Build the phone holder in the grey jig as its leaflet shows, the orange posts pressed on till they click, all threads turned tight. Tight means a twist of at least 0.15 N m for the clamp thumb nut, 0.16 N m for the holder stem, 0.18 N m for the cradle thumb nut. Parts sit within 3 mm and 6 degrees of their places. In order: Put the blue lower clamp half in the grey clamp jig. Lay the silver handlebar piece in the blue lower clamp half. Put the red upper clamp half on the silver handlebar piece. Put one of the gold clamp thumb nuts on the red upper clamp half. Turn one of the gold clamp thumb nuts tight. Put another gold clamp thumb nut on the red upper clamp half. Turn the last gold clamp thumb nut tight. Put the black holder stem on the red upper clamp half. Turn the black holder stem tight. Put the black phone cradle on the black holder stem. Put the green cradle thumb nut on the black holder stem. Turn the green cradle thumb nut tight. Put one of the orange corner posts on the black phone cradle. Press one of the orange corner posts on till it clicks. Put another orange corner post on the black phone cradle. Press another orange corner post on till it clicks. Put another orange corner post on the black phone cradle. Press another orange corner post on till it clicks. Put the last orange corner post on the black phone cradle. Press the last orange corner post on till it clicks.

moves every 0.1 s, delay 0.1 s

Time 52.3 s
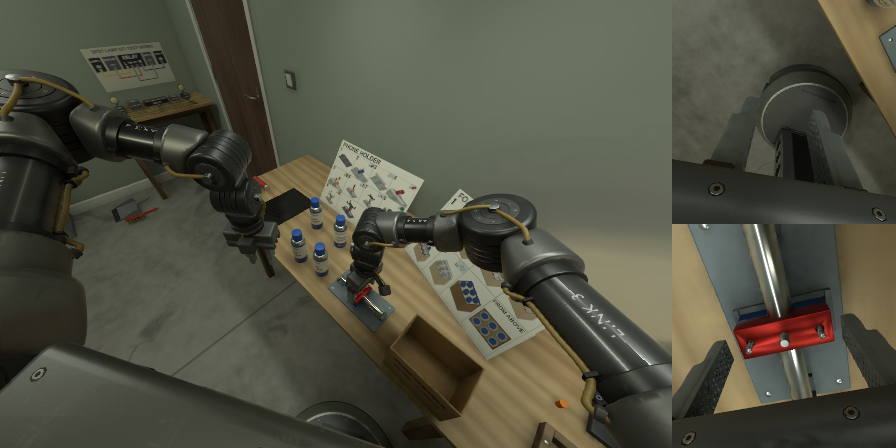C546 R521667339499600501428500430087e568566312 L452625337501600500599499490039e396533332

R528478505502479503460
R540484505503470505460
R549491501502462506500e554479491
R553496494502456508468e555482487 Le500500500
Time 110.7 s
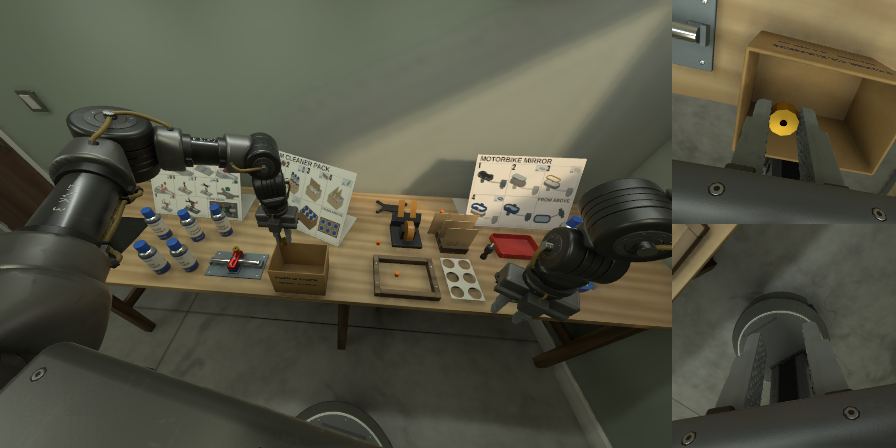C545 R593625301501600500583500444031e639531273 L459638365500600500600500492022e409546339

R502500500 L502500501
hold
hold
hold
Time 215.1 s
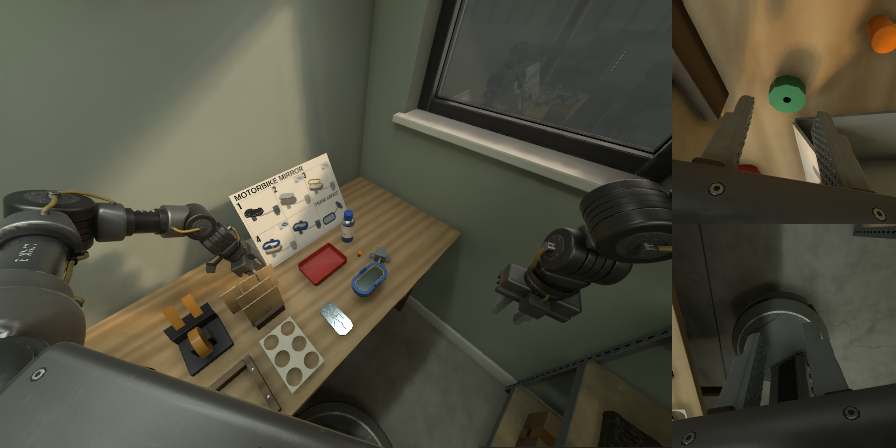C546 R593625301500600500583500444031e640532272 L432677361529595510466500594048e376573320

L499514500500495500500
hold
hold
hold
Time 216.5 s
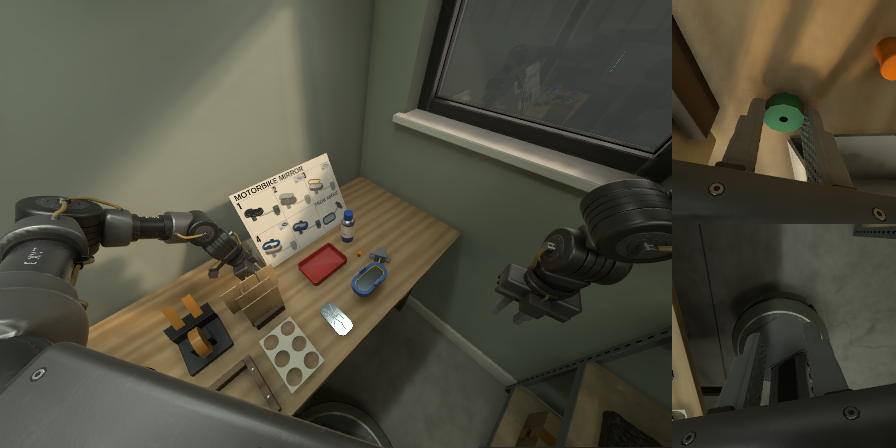C546 R593625301501600500583500444031e640532271 L431680361528595512462500592030e376574319

L492463504500492500500
L488454506500488500500
L485447509500486500500e483472488
L483442510500484500500e484471487
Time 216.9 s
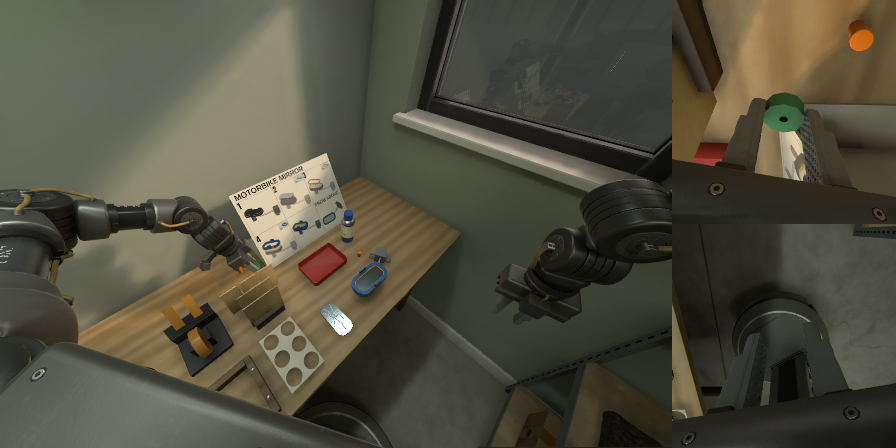C546 R593625301500600500583500444031e640532271 L427663363527595516449500586030e369564314

L482438510499482500500e485472486
L482436510499482500500e488475489
Re499500500 L482437510500483500500e492477490
L483439510500483501500e495476493
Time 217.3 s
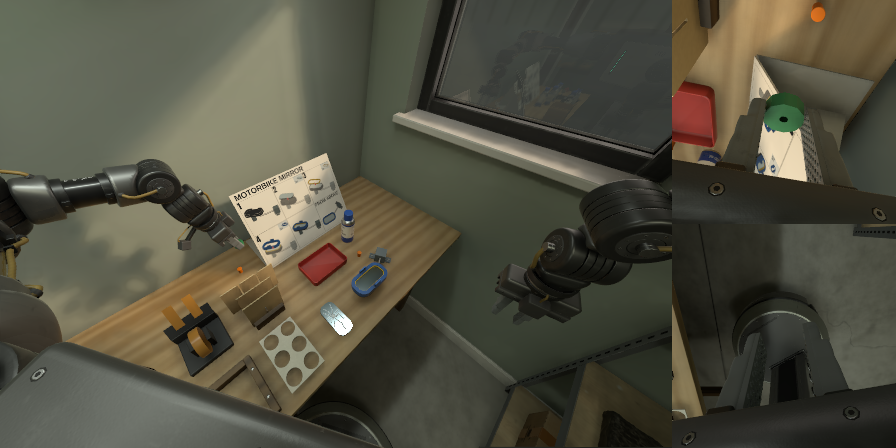C546 R593625301501600500583500444031e640532271 L420635368522595523428500570030e363553308

L484444509499484501500
L486451508499486500500
L490459506500490500500e501483499
L494469504500494500500e503479500
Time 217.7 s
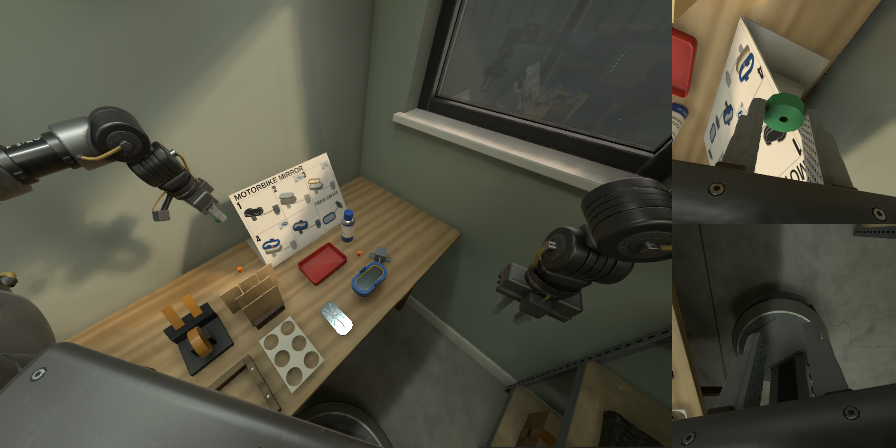C546 R593625301500600500583500444031e639531271 L413612371517595527415500552030e363544307

L498483502
hold
L500500500
hold
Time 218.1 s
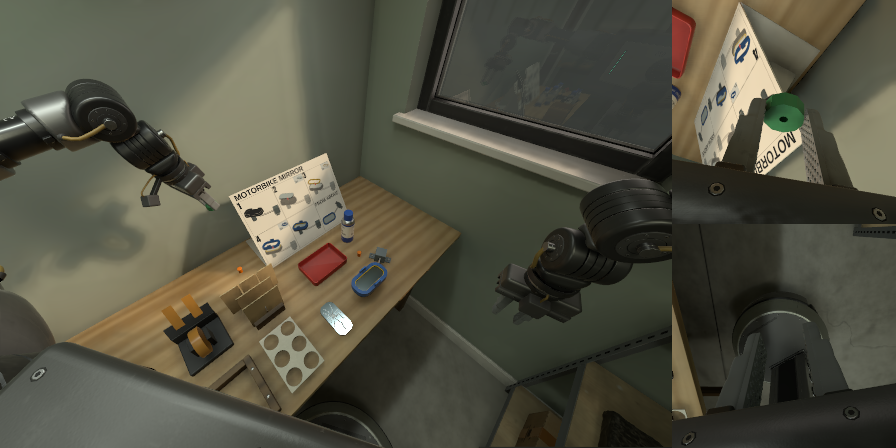C546 R593625301500600500583500444031e639532272 L412606372515595527413500549030e363541307

hold
B499500504
B498500512
B497500520
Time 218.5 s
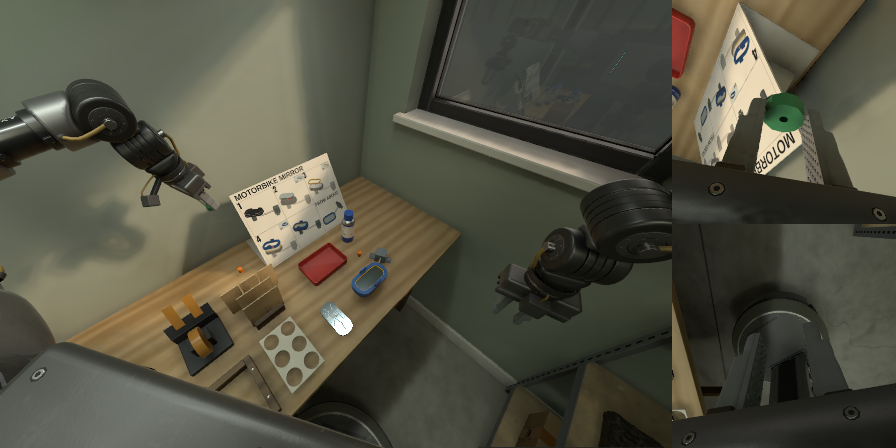C546 R593625301500600500583500444031e639532272 L412606372515595527413500550030e362541306

L498500499 B496500528
R498499500 L498500499500499500500 B495500535
B495500542
B494500549
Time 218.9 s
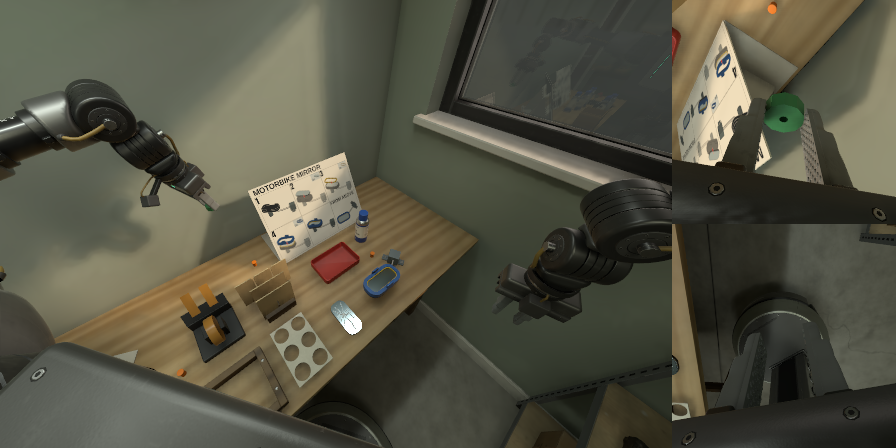C546 R593625301500600500583500444031e638532274 L412606372515595527413500549030e361541304

R500500500 L499500500 B493500557
B492499562
R499500500 B491499568
B491499572
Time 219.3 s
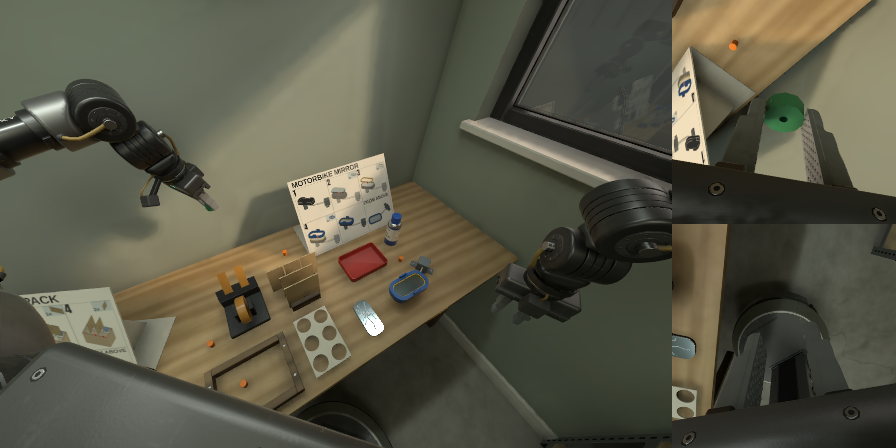C546 R592625301500600500583500444031e637532275 L411606372515595527413500549030e360541302

B490499574
L500499499 B490499578
L500499498 B490499579
B490499582
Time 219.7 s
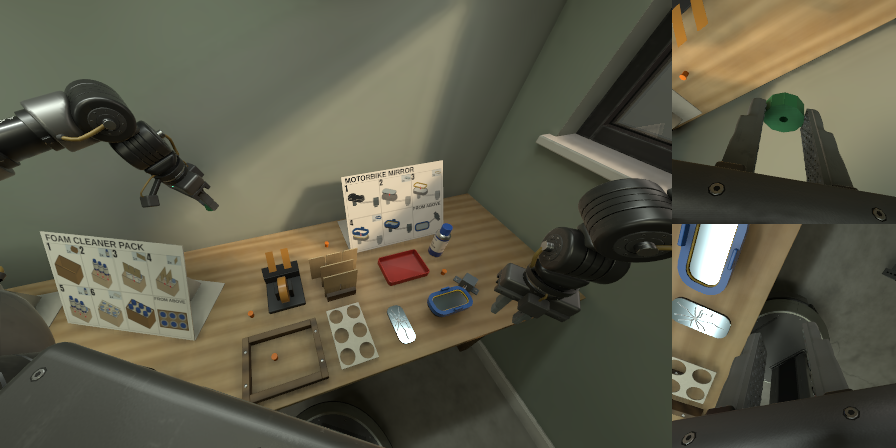C546 R593625301501600500583500444031e637532276 L411606372515595527413500549030e360541301

R499499500 B490499582
B490499582
B490499582
B491499577
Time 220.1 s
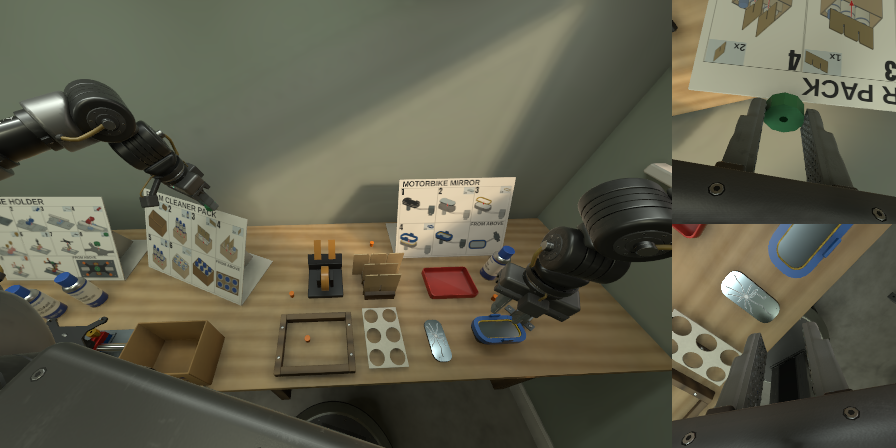C546 R592625301501600500583500444031e637532275 L411607372515595527413500549030e360541301

R501500499 B491499574
B492499570
B492499567
B493499562
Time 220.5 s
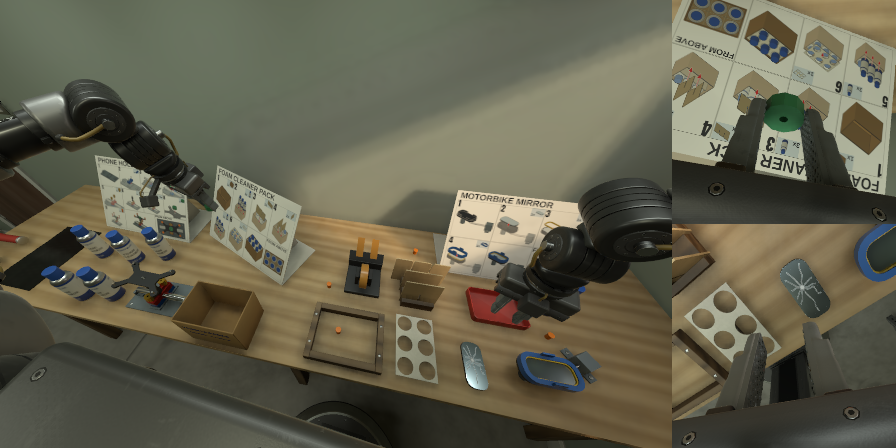C546 R592625301501600500583500444031e638532275 L411606372515595527413500549030e360541302

R500500499 L500500500 B493499554
B494499547
L502499500 B496499540
B497499534
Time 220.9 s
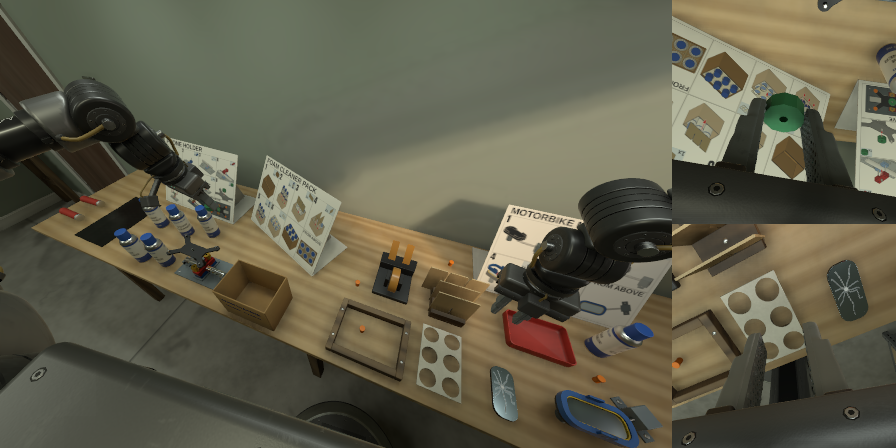C546 R593625301501600500583499444031e639532274 L412607372515595527413500549030e362541305

R502501500 L502500501 B497499527
R501500500 L501500501 B498499517
R501500499 L501500501 B500499508
hold
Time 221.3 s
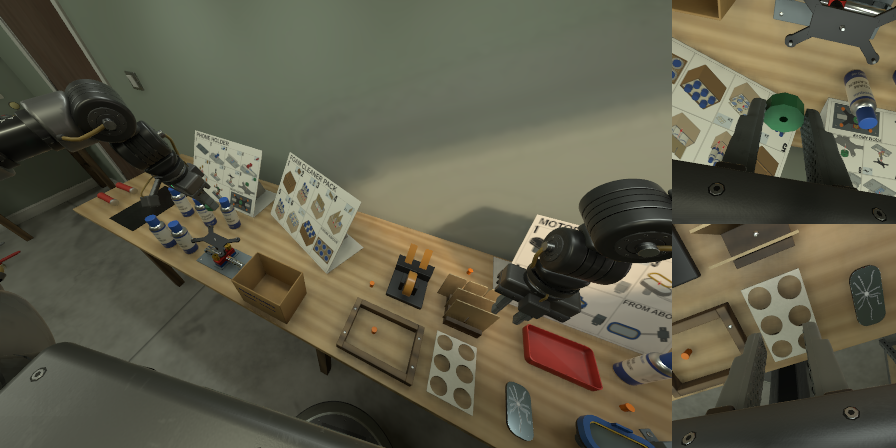C546 R593625301501600500583499444031e640532272 L412606372515595527413500549030e363541307

hold
hold
L500500499
hold
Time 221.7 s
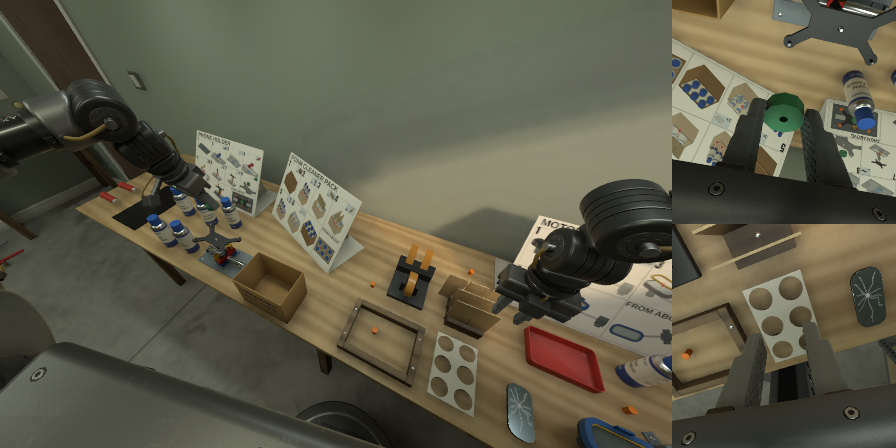C546 R593625301500600500583500444031e639532271 L412606372515595527413500549030e363541307

hold
hold
hold
L494513503500493500500e500501500 B500500500
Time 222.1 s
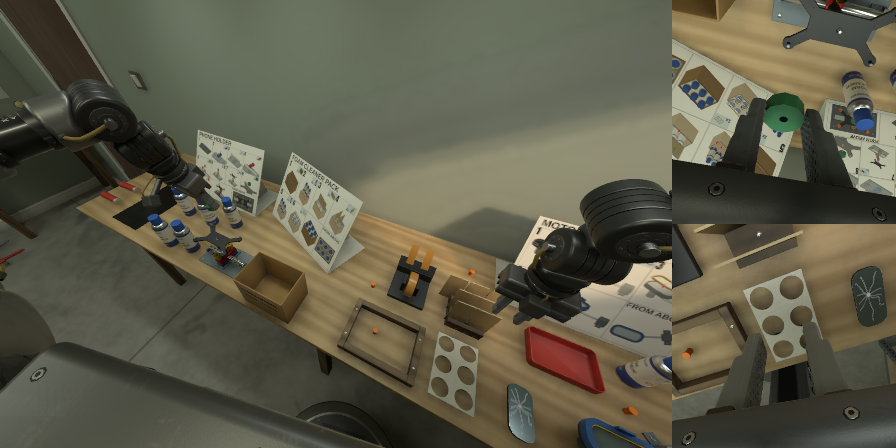C546 R593625301501600500583500444031e640532271 L412606372515595527413500549030e363541307

L486528507500483500500e499505500
L473540513500467500500e501509503
L464546517500457500500
L469549515501463500500
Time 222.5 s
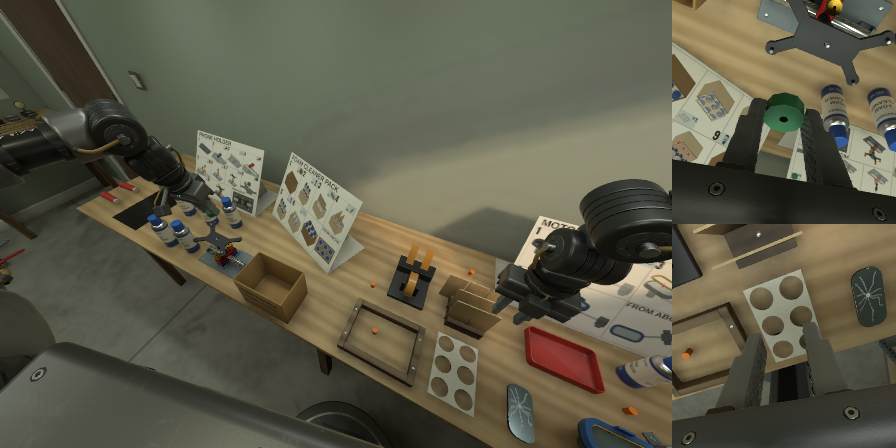C546 R593625301501600500583500444031e640532272 L404619376505595530401500515030e364545309

L481547509501476500500
L491541504501488500500
L497532500
L500519499
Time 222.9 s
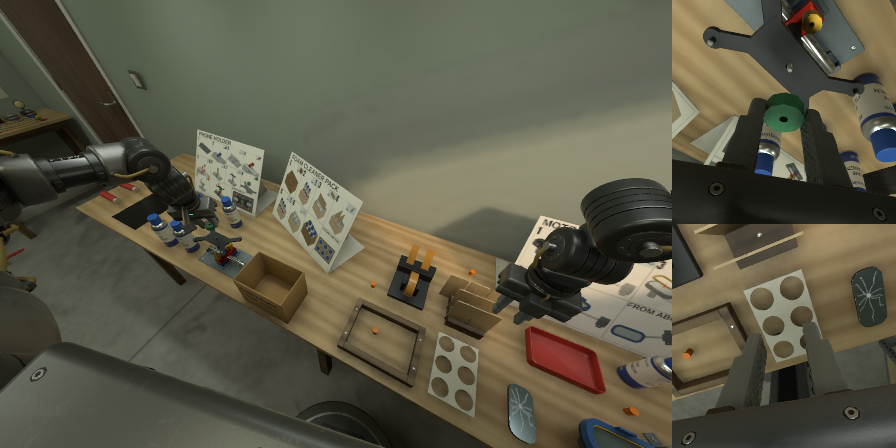C546 R593625301500600500583500444031e640532271 L396640380495595531401500485030e366552312

L500506499
hold
hold
L501508498499500502500
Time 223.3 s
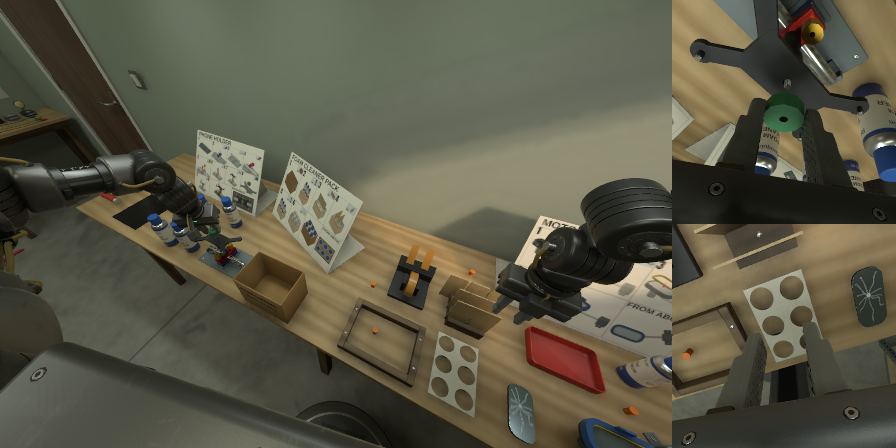C546 R593625301501600500583500444031e640532271 L396641380496595531401500485030e366553312

L501516496499500504500
L500516497
L500511500500500501500
L500506500
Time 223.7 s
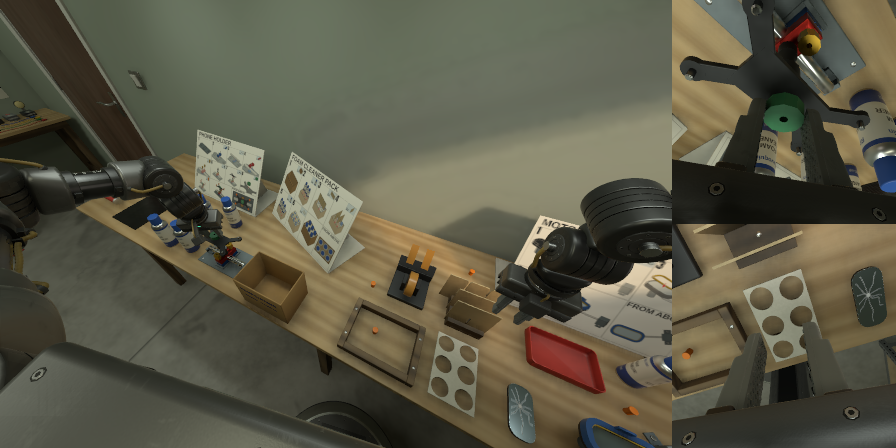C546 R593625301500600500583500444031e640532271 L397647378492595530401496485030e368555314

L500503499
hold
hold
L500502500
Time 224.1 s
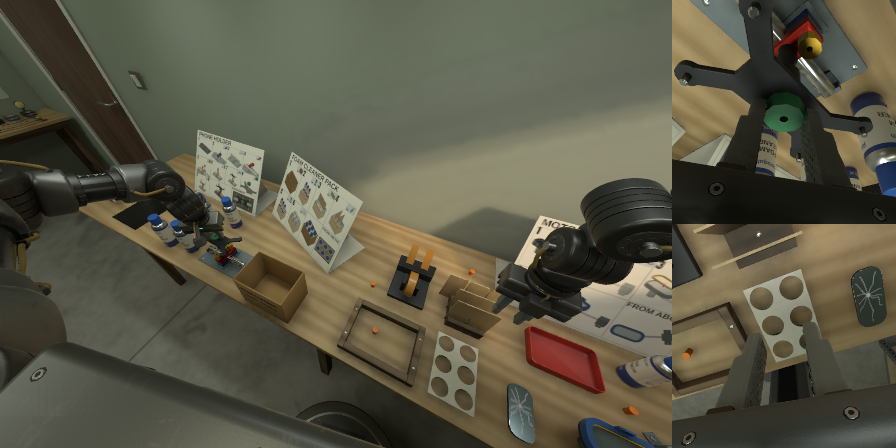C546 R593625301500600500583500444031e639532272 L397648379492595531401497485029e368555314

hold
L500502500500503500500
L500502500499520498500
L500502499499538497500
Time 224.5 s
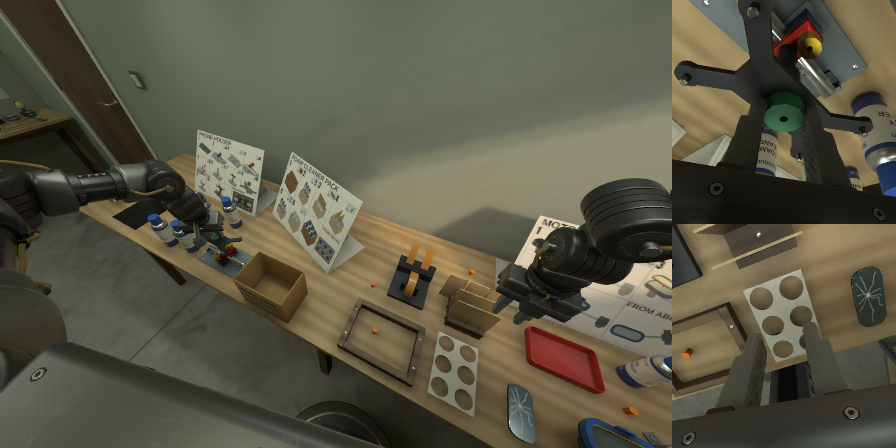C546 R593625301500600500583500444031e639532272 L397648379493595531401496490029e367555313

L500502499499546497500
L501501499499544498500e495498495
L501501499499528499500
L501501499500511499500
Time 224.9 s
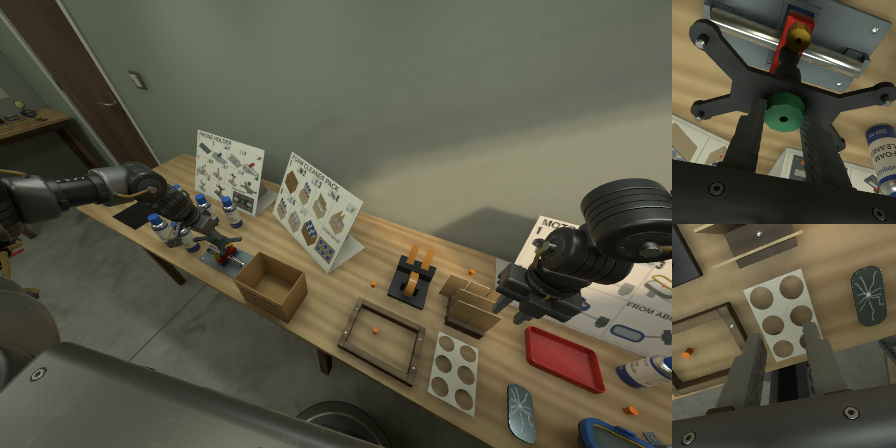C546 R593625301501600500583500444031e640532272 L397648379514595527413499549029e364555309

hold
L501501499
L501501499499500499513
hold
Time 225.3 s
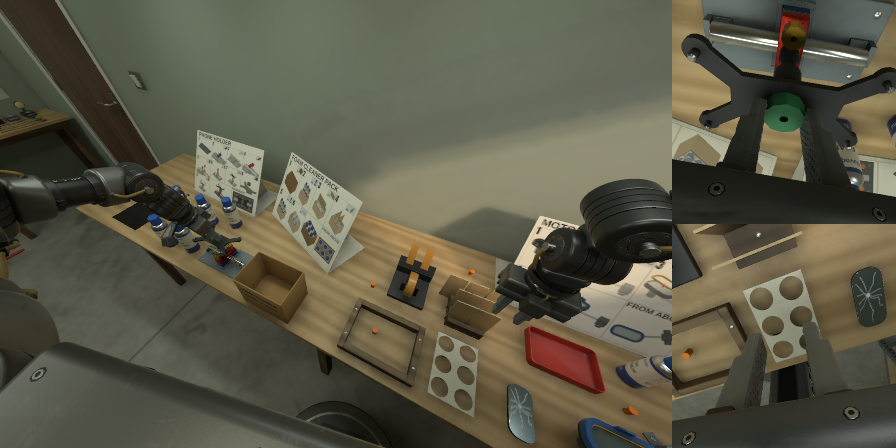C546 R593625301500600500583500444031e640532272 L397648379516595527415499553029e364555309

hold
hold
hold
hold
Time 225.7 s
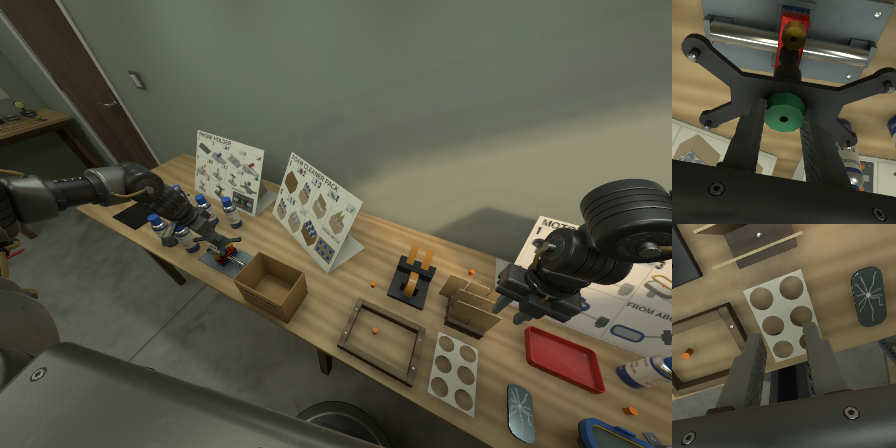C546 R593625301500600500583500444031e640532271 L397649379516595526415499553038e364555309

hold
hold
L500500500499497501500
L500500500495485503500
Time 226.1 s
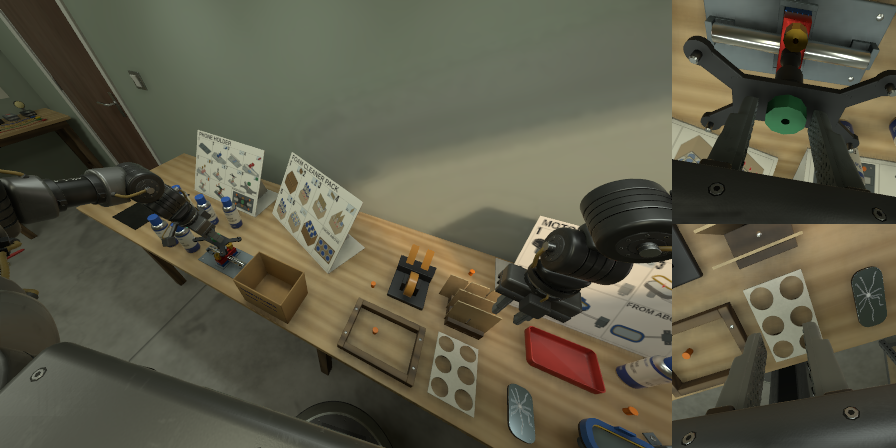C546 R593625301501600500583500444031e640532271 L397649379515595526414500551042e364555310

L500500500490473504500
L500500500487467504500
L500501500486465503500e527496528
L500501499485465502500
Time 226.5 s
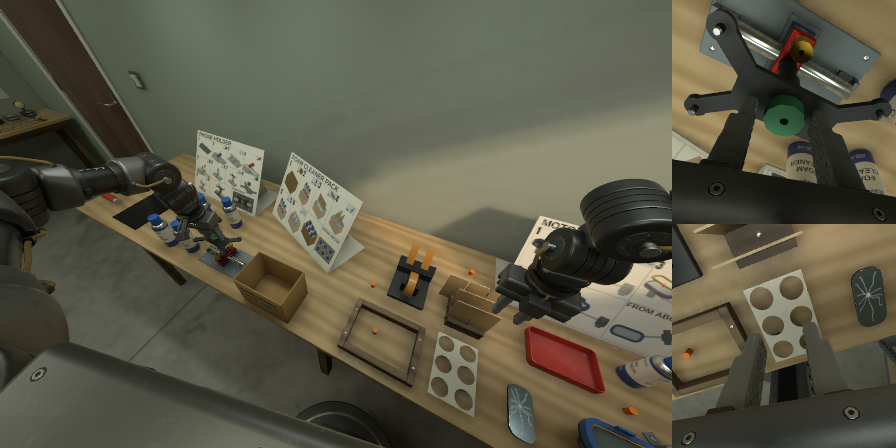C546 R593625301501600500583500444031e639532271 L397649378502599512400501508042e373554319

L500499499487468500500
L501500499492480500500
L500500499497493500500
hold
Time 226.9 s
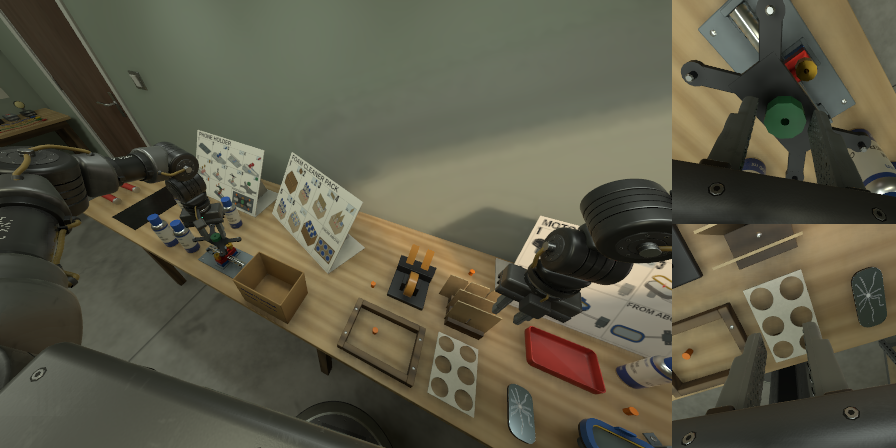C546 R593625301501600500583500444031e640532271 L397649378500600500403500477042e380555325

hold
L500500500500500500460
L500500500500500500460
L500500500500500500462
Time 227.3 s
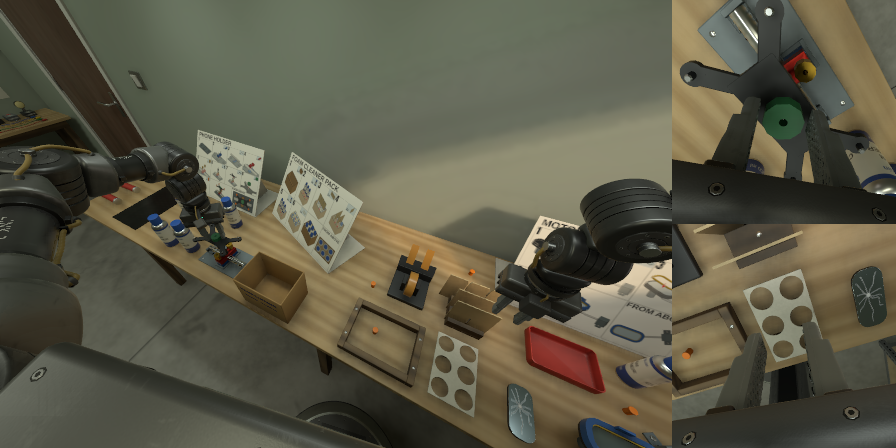C546 R593625301501600500583500444031e640532271 L397649378500600500403500477029e380555325

hold
L500500500500504500500
L500500500500525500500
L500500500500547500500
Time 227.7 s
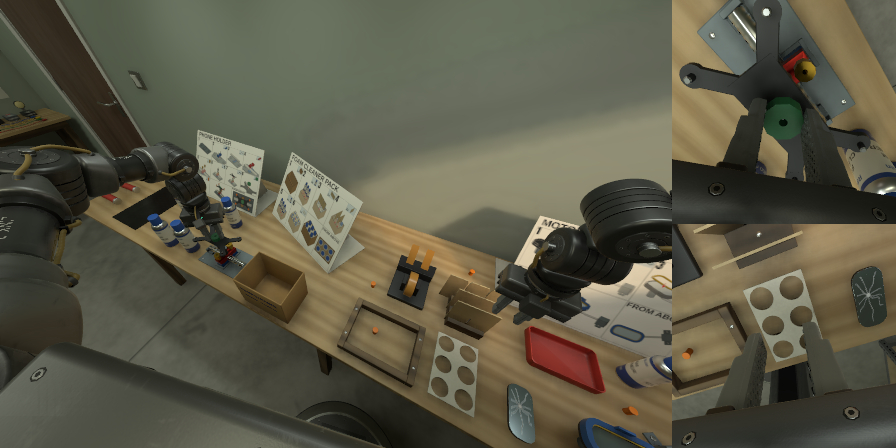C546 R593625301501600500583500444031e640532271 L397649378500600500400500492029e380555325

L501500500500557500500e502492502
L501500500500559500500
L501500500500559499500
L501500500499558499500
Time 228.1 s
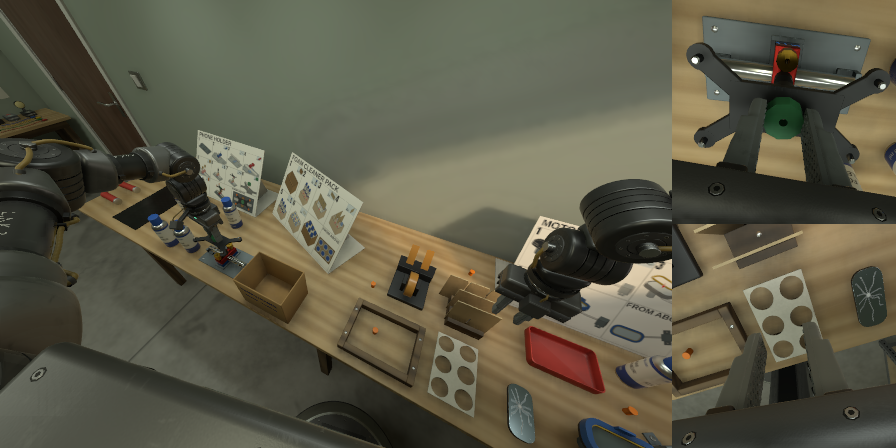C546 R593625301501600500583500444031e640532272 L396649378499600500430499571029e381552326

L501500500499559499500e501499501
L502500500499559499500
L501500499499559499500e500501500
L501500499499559499500
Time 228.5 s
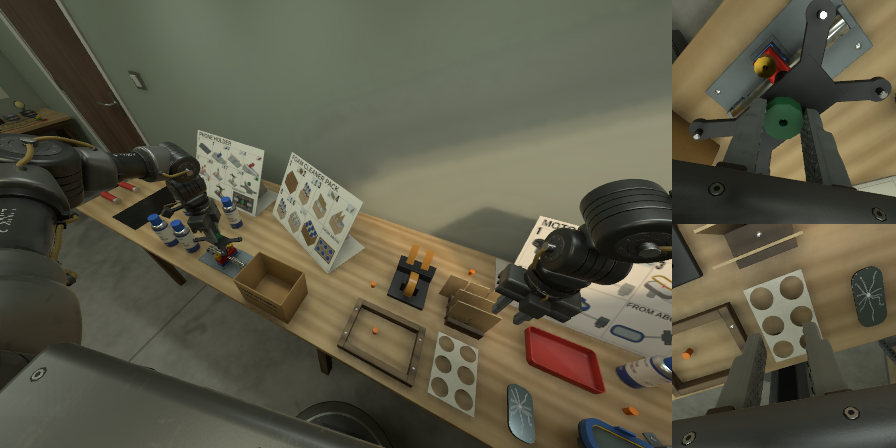C546 R593625301501600500583500444031e640532271 L397649378499600500510500599029e381551326

L501500499499560499500e500502500
L501500499499560499500
L500500499499560499500e499503500
L500500498500559499500
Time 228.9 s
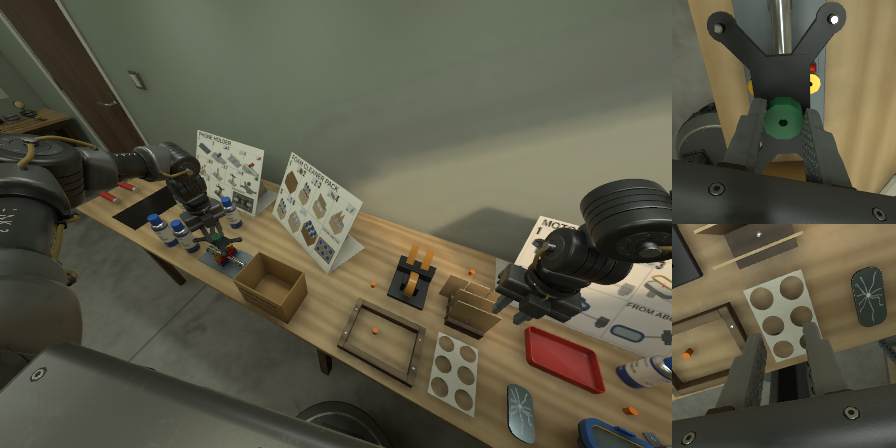C546 R593625301501600500583500444031e640532271 L397649378499600500584501555029e382551326

L500500498500559499500e498499499
L500501498499558499500e499502500
L500501499499559499500
L501501498499560500500e499502500
